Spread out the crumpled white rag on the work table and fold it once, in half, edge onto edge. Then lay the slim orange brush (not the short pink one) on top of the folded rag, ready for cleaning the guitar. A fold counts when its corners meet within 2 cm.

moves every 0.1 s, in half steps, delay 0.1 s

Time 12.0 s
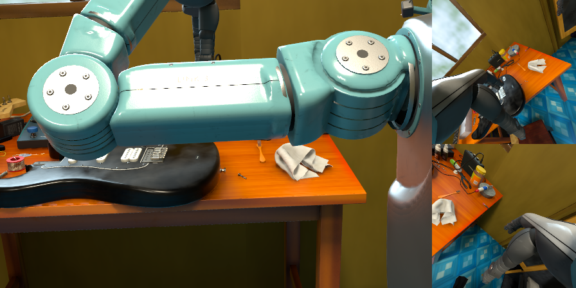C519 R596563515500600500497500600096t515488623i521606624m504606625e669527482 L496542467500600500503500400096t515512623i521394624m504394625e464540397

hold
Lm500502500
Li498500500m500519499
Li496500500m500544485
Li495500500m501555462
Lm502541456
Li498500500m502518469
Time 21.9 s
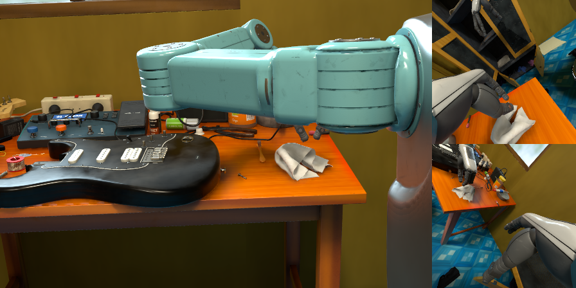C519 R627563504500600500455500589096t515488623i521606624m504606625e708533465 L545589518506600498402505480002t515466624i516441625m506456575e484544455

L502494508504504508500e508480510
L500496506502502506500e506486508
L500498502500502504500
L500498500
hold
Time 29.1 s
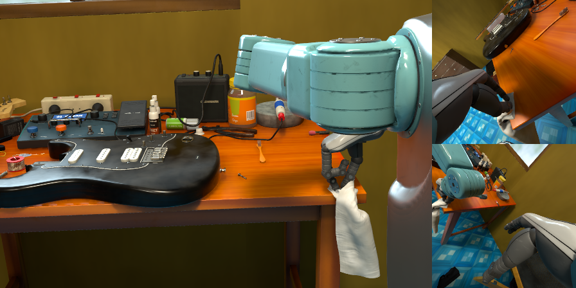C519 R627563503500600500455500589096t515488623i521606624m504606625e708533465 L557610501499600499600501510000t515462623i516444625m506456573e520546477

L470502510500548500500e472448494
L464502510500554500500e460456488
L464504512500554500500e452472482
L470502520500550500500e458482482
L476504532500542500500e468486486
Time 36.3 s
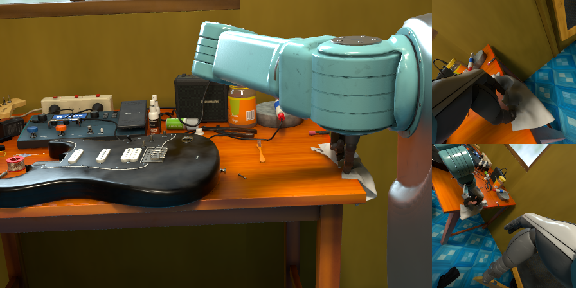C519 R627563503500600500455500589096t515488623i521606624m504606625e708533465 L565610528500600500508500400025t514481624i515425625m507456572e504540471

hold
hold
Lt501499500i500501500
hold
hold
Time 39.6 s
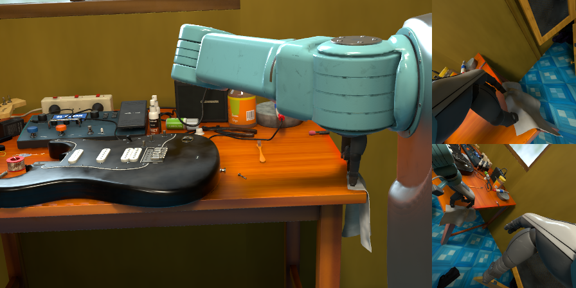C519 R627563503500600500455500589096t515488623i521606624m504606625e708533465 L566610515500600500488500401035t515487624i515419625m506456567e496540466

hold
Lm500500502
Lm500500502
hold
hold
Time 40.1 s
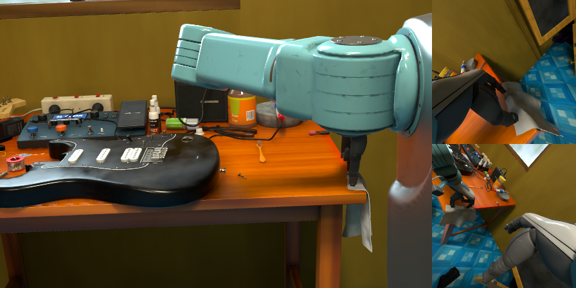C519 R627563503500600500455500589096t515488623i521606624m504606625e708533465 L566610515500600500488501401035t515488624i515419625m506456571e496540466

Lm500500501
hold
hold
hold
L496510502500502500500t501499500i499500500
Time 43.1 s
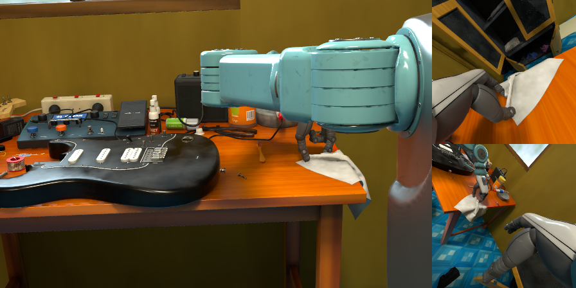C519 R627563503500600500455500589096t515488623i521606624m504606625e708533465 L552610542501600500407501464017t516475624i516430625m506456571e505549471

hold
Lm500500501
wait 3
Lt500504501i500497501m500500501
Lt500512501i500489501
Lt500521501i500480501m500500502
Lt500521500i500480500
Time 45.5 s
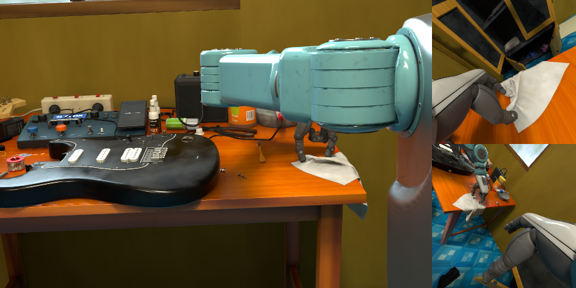C519 R627563503500600500455500589096t515488623i521606624m504606625e708533465 L552610542501600500407501464030t515484625i516422626m506456568e505549471

Lm500500503
hold
L498506500t500499500m500500502
L496506498t500505500i500495500m500500502
Lt500514500i500487500m500500503
L494506498t500518500i500484500
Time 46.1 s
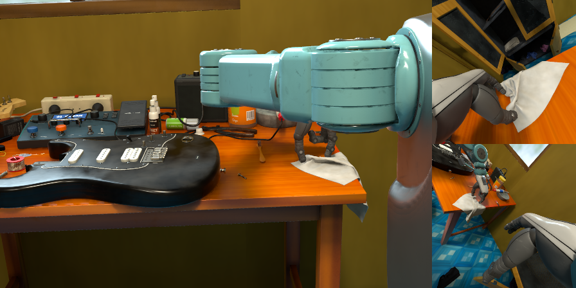C519 R627563503500600500455500589096t515488623i521606624m504606625e708533465 L552610542501600500407501464032t515484624i515420626m506456572e505549471

L494506498t500517499i500486499
L494504498t501512499i500491499
L494504498t501508499
L494502498t501505499
L496502498
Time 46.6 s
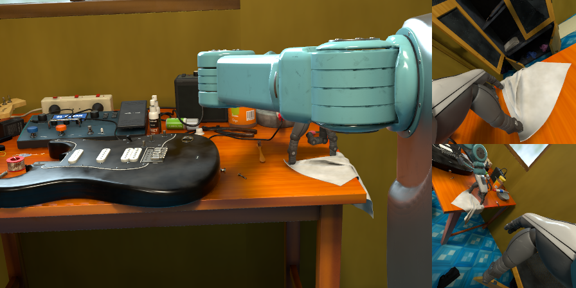C519 R627563503500600500455500589096t515488623i521606624m504606625e708533465 L550610542501600500407501464060t515504624i515402625m506456574e504549470

L496502498t500502500
L496502498t500500501i500501500
L496502498t499499501
L496504498t500495501i500504501
L494504498t500487501i500511502m500500498
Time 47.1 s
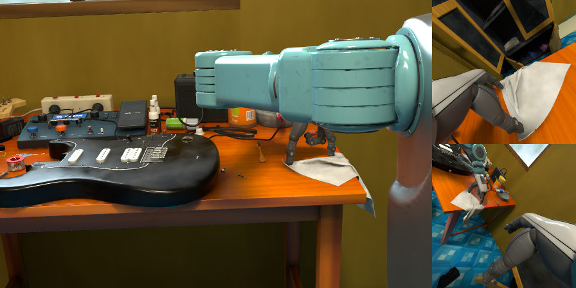C519 R627563503500600500455500589096t515488623i521606624m504606625e708533465 L549610541501600500407501464061t515505624i515402625m506456574e503549470

Lt500479501i500519502m500500497
Lt501476501i501522501m500500497
Lt501484500i501515500m500500497
Lt501494499i501505499m500500497
Lt500488497i500511497m500500497
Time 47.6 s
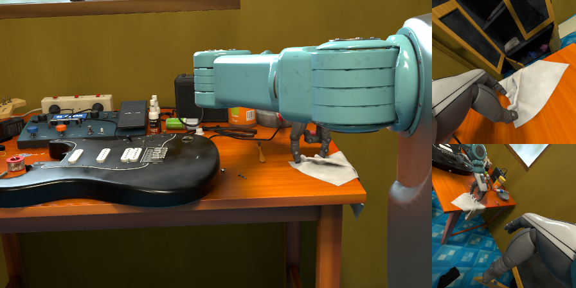C519 R627563503500600500455500589096t515488623i521606624m504606625e708533465 L549609541501600500407501464028t516482626i516424627m506456570e503549469

Lt500491498i500509498m500500497
Lt500495499i500505499m500500497
Lt500499500
Lm500499500
Lt500501500m500500502
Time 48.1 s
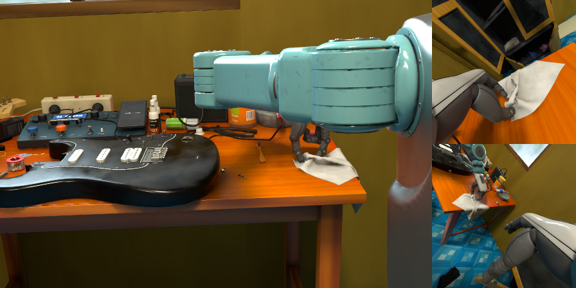C519 R627563503500600500455500589096t515488623i521606624m504606625e708533465 L549610541501600500407501464016t516475624i516431625m506456566e503549469

Lm500500503
Lm500501503
Lt500501501m500500503
Li500498501m500500503
hold
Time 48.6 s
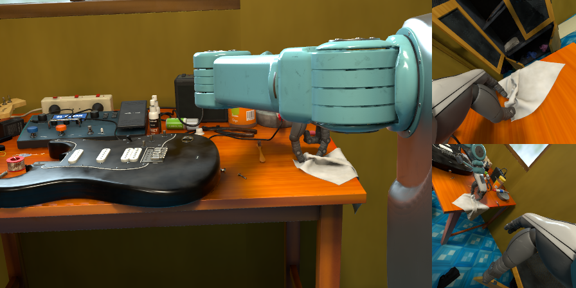C519 R627563503500600500455500589096t515488623i521606624m504606625e708533465 L549610541501600500407501464016t516475624i516431625m506456570e503549469

Li499499500m500500502
Li499500500
hold
L492506496
L476506490t500503500i500498500m500500501
L462506484t500505500i500497500m500500502
L458506482i500497500
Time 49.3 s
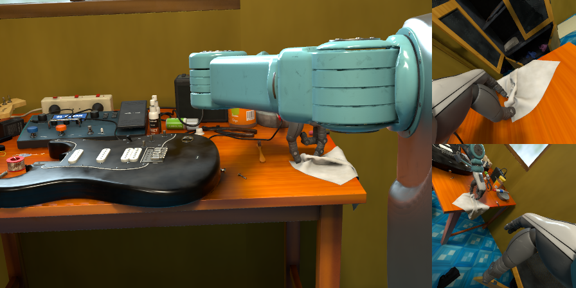C519 R627563503500600500455500589096t515488623i521606624m504606625e708533465 L546610540501600500407501464018t515475624i515429625m506456573e501549468

L458504482t500504500
L460506482t500504500i500499500
L466506484
Lt500503501
Lt500501501
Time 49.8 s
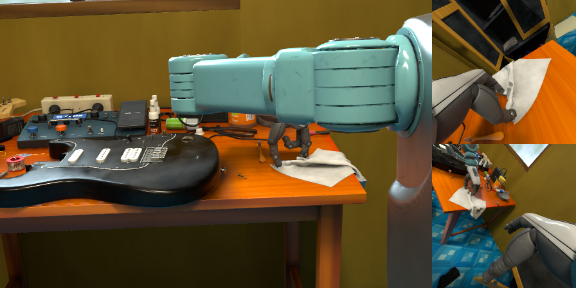C519 R627563503500600500455500589096t515488623i521606624m504606625e708533465 L537610536501600500407501464024t515480624i515426625m506456574e494549463

L498506500t500494500i501506500m500500499
Lt501489498i502512498m500500497
Lt501487498i502513498
Lt500492499i500507499m500500497
Lt500498500i499501500m500500497
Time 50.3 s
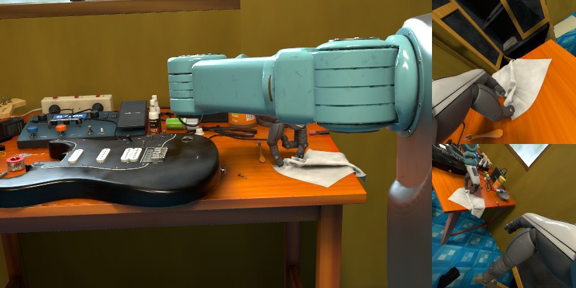C519 R627563503500600500455500589096t515488623i521606624m504606625e708533465 L536610536501600500407501464008t516469623i517437624m507456571e493549463

Li499498501m500500497
Lt500502501m500500497
Li500497501
L500496500m500500501
L500480500
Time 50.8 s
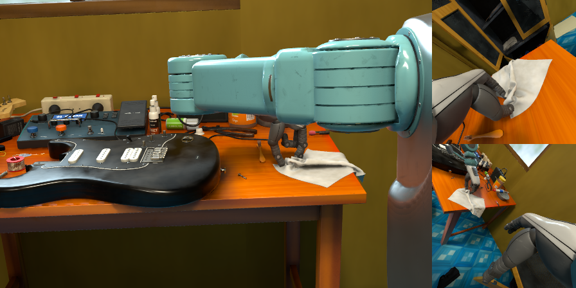C519 R627563503500600500455500589096t515488623i521606624m504606625e708533465 L536610536501600500407501464008t516469623i516437624m507456567e493549463

L500464500t500502501i499498501m500500502
L500458498500494500500t500511502i499491502m500500502
L500462498500484500500t500525502i499477502m500501503
L500472496500468502500t500531500i500470500m500501504
L502484492500452502500t500524499m500500504
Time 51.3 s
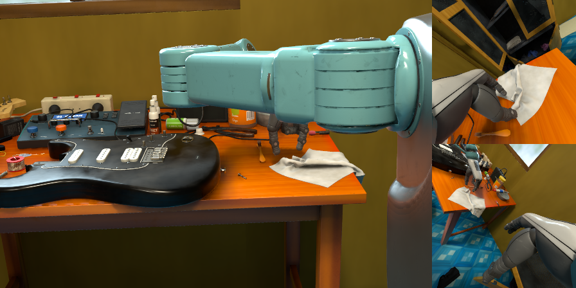C519 R627563504500600500455500589096t515488623i521606624m504606625e708533465 L536601535500600500410500456034t515486626i515419627m507457571e491546461

L502488486500444500500e464470468
L502492482500444498500t500505499i500496499e470466472
L502494478500444498500e474468472
L504498476500444500500e480478476
L504500476500442500500
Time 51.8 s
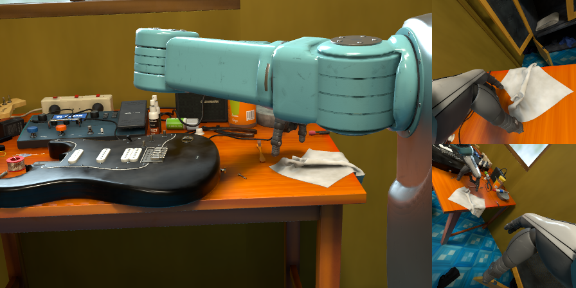C519 R627563504500600500455500589096t515488623i521606624m504606625e708533465 L536599531500600500441500419061t515505625i515401625m507457574e483538454

L504502476500442500500
L504502480500442500500
L502502482502442500500
L502502484502444500500
L502502482500444500500e514500518
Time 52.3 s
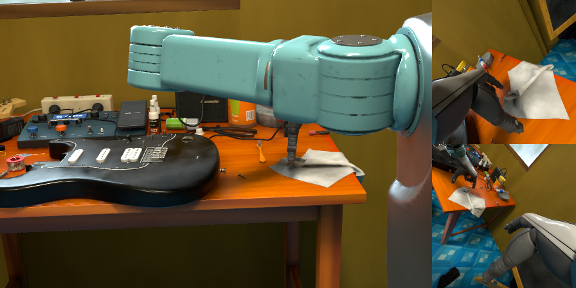C519 R627563504500600500455500589096t515488623i521606624m504606625e708533465 L537599525499600501489501401061t515505624i515401625m507457574e481537452

L502502482500442500500e520498524
L502502482500442500500e524500526
L504502482500444500500e526502528
L502502484500450500500
L502502490500470502500
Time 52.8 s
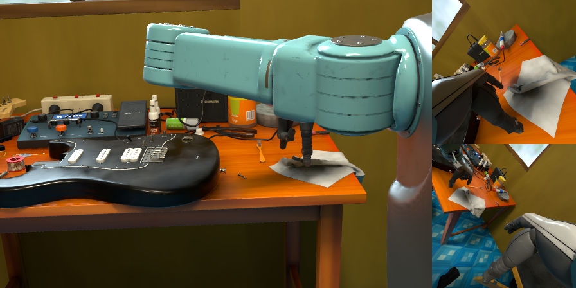C519 R627563503500600500455500589096t515488623i521606624m504606625e708533465 L538599520499600501540501408061t515505624i515401625m507457574e486537458

hold
L500500498500498500500
hold
Lt500501500
L504512502500490500500t500505499i500496499
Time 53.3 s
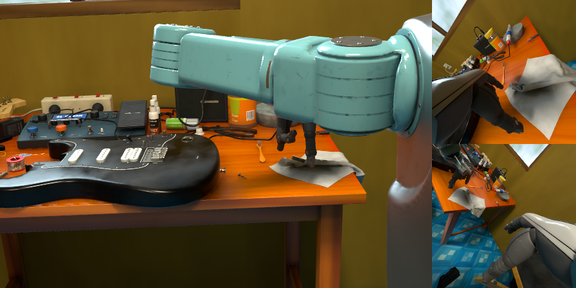C519 R627563504500600500455500589096t515488623i521606624m504606625e708533465 L538600520499600501548501412061t515505624i515401625m507457574e488538460

L510532506500474500500
L512542508500466500500t500503500
L510540506500468498500i500499500
L506530502500478498500
L504522502500490500500
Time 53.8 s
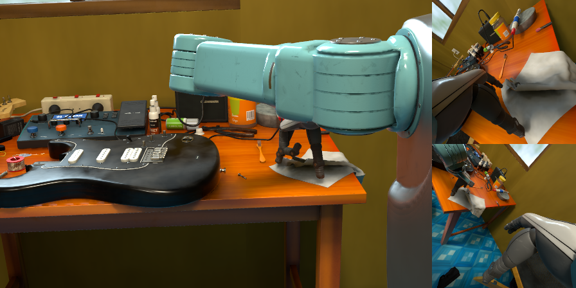C519 R627563504500600500455500589096t515488623i521606624m504606625e708533466 L540608521500600500567500425068t515510624i515397624m507457574e495542465

L502514500
L500506500
hold
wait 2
L500502500
L506504500500504500500
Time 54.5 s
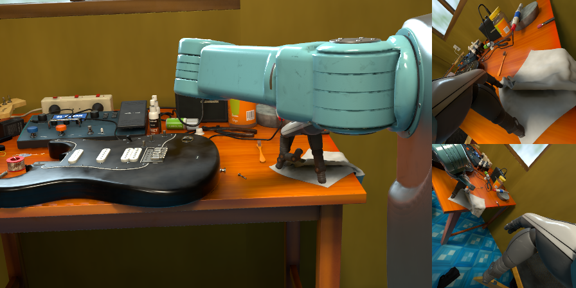C519 R627563504500600500455500589096t515488623i521606624m504606625e708533465 L541610521500600500568500427068t515509624i515397625m507457574e496544466

L522504500500516500500
L536504498500530500500
L544504498500536500500
L548504498500538500500
L548504498500538500500
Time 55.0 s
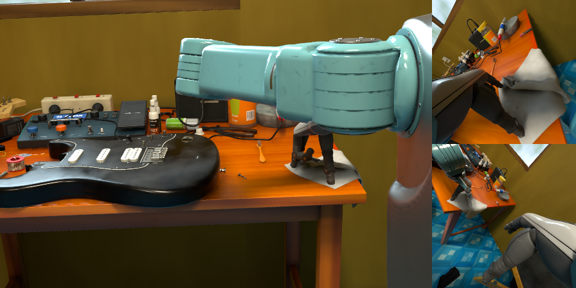C519 R627563503500600500455500589096t515488623i521606624m504606625e708533465 L548610521500600500552500415068t515509624i515397625m507457574e497545466

L548504498500538500500t501499500
L546504496502538500500
L544504496502538500500t502499500
L542504494500538500500i501501500
L540504492500538500500
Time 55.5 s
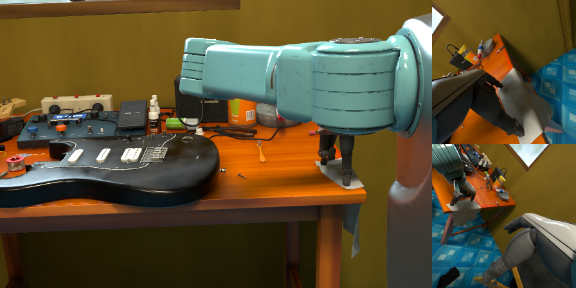C519 R627563503500600500455500589096t515488623i521606624m504606625e708533466 L560610520500600500521500402067t515509624i515397625m507457574e498545467

L532504490500530500500
L522504490500520500500
L514504488
L508504486
hold
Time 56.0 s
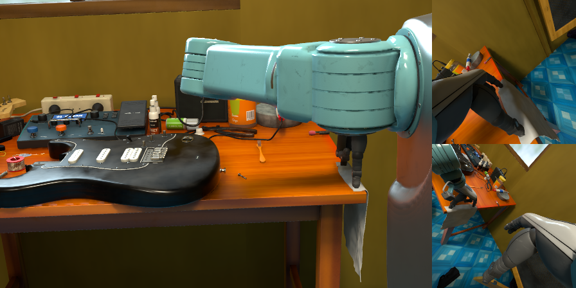C519 R627563503500600500455500589096t515488623i521606624m504606625e708533466 L566610518500600500502500400067t515509624i516397624m507457574e499545468

Lt502498500i500501500
Lt502497500
Lt502496500i500503500
Li500504501
Lt500497501i500505502
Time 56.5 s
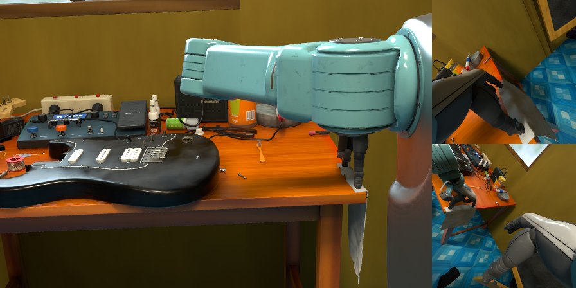C519 R627563503500600500455500589096t515488623i521606624m504606625e708533465 L566610517500600500502500400064t517507623i516399624m507457574e499545468

Li500506502
Li500507502
Li500507501
Lt499498500
Li500505501
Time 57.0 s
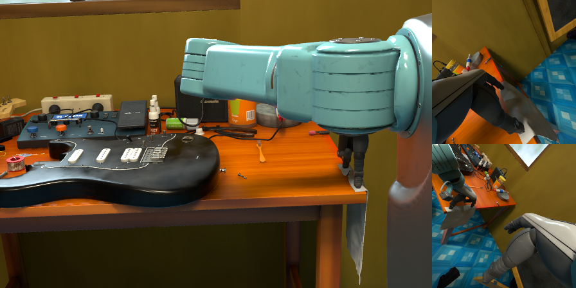C519 R627563503500600500455500589096t515488623i521606624m504606625e708533465 L566610517500600501502501400060t517506624i515405626m507457574e499545468

Lt499499500
Li500504501
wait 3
Li500503500
hold
Li500502500
Lt499499500
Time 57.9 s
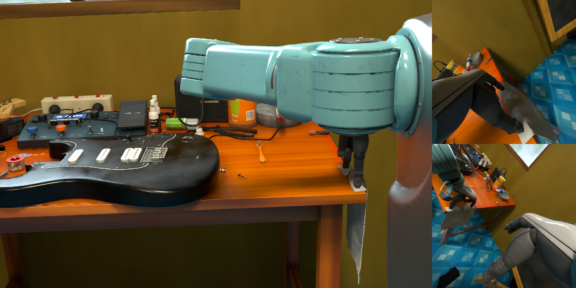C519 R627563503500600500455500589096t515488623i521606624m504606625e708533465 L566610517500600501502501400059t516505624i515407626m507457574e499545468

hold
Li501503501
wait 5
Li500502500
hold
hold
L488506498t501500500i501501500
L460506498
L434506500
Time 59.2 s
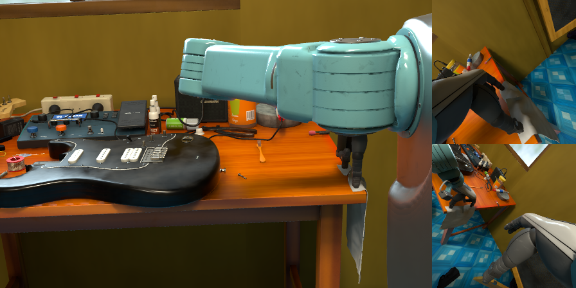C519 R627563503500600500455500589096t515488623i521606624m504606625e708533466 L564610517500600501502501400058t516505624i516407626m507457574e498545467

L422506500i500502501
L422506500
L422506500t499500500i499503501
L422506500i499503500
L422506500i499502500
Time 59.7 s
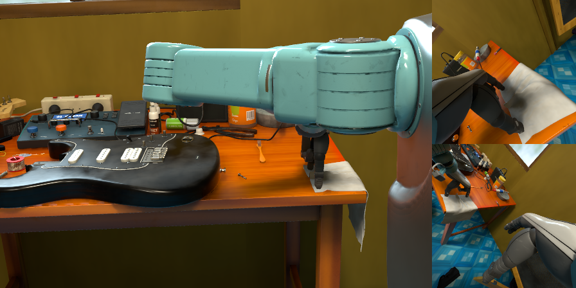C519 R627563503500600500455500589096t515488623i521606624m504606625e708533465 L545610518500600501502501400058t516505624i516407627m507457574e485544456

L422506500i499500500
L420506500t499502500
L420506500498500500500i499500500
L422506500t499503499i499500499
L434504500t500501499i500500499
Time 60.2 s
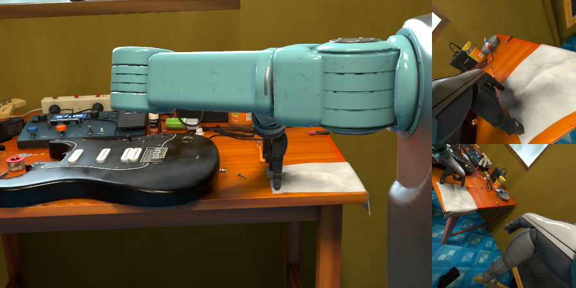C519 R627563503500600500455500589096t515488623i521606624m504606625e708533465 L525610518500600501501501400061t515507624i515406627m507457574e475543444

L462504500t500498500i500499500
L486504500t500498501
Lt500501501i500501500
Lt500502500
Lt500502500
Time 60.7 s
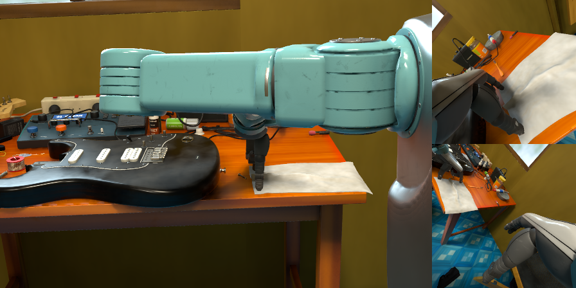C519 R627563503500600500455500589096t515488623i521606624m504606625e708533465 L518610518500600501501501400062t515508624i515405626m507457574e472543439

Lt500502499
Li501502501
Li501503501
Li501504501
Lt500500501
hold
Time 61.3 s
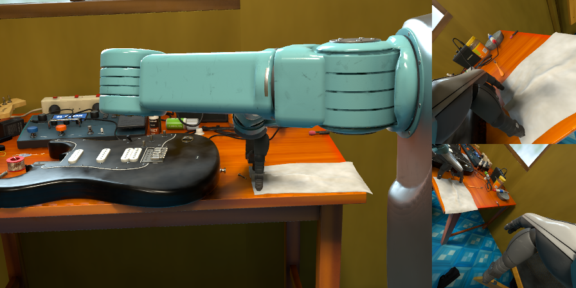C519 R627563503500600500455500589096t515488623i521606624m504606625e708533466 L518610518500600501502501400064t515510623i516406626m507457574e472543439

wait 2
Lt500501500i500502500
Lt500502499i501500500
Lt500503499i500499500
hold
Lt500501500
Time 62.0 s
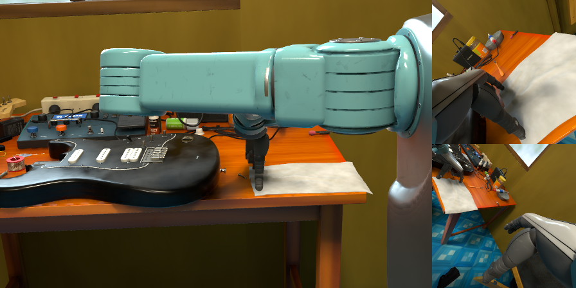C519 R627563503500600500455500589096t515488623i521606624m504606625e708533466 L518610518500600501502501400066t515512623i516405626m507457574e472543439

L500502500
Lt500499500i500499500
Lt500499500
hold
Li500499499
Li500498499
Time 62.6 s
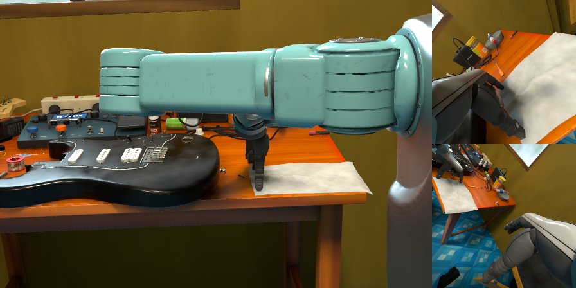C519 R627563503500600500455500589096t515488623i521606624m504606625e708533466 L518610518500600501502501400067t515512623i516404626m507457574e472543439

L500504500
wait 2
L500502500i500501500
hold
Li500502501
Li500503501
hold
Li501503501
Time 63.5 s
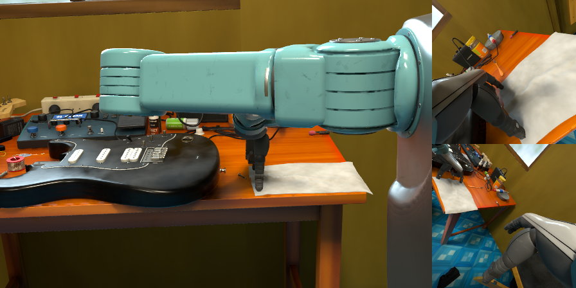C519 R627563503500600500455500589096t515488623i521606624m504606625e708533465 L518610518500600501502501400067t515512623i516403626m507457574e473543439

hold
hold
hold
Li500502500
hold
Li500501500
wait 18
Li500502500
hold
hold
hold
Li500502501
Li500503501
hold
hold
hold
hold
hold
Li500502500
hold
Li501501500
hold
hold
hold
Li500502501
hold
L500496500
L500480500
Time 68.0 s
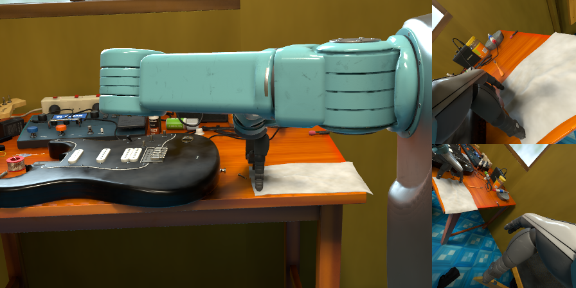C519 R627563503500600500455500589096t515488623i521606624m504606625e708533465 L518610518500600501502501400066t515512623i516405626m507457574e472543439

L502466500498502500500t500490502i500505501
L502462500500506500500t500485501i499506499
L502468500500514500500t500484501i499506499
L500480500498524500500t500488500i500504498
L500488500500532500500t500488500i500507499
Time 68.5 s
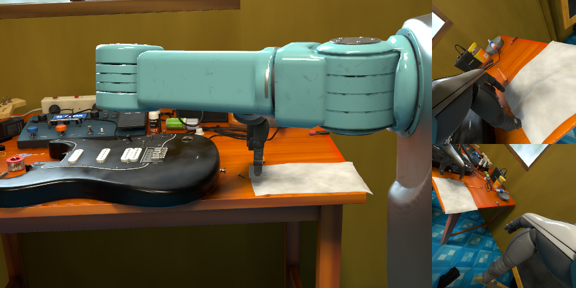C519 R627563504500600500455500589096t515488623i521606624m504606625e708533466 L519602518500600500494500400047t515497624i515413626m507457574e472540438

L502492500500538500500t500487500i500510499
L502494500500538498500t500489500i500512500
L502494500500538498500t500490500i500512500
L502496498500538500500t500491500i500511500
L504496498500538500500t500491500i500505500
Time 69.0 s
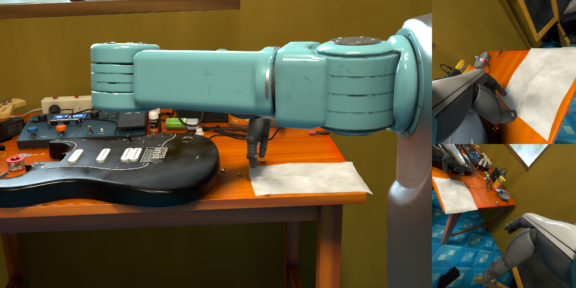C519 R627563504500600500455500589096t515488623i521606624m504606625e708533465 L519600518501600500462500408023t515480624i515428625m507457574e471540435

L504498500500538500500t500498500i500504500
L504500500500538500500t500497500e504496508
L504502498500538500500t500496499i500506499
L506500498500538500500t500500499i500501500
L504502498500538500500t500497499i500503499
